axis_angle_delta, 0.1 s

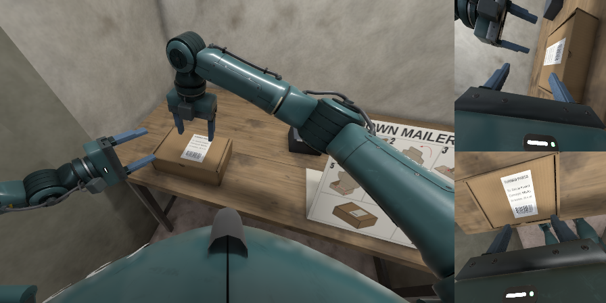R 475 90 181, 1 6 -100, -27 -96 -5, 80. L 431 219 174, 68 -72 -11, -12 4 -99, 80. Base. Head 0 48. Camera 108 0 510, 67 0 -74, 0 -100 0

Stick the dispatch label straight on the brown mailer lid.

done
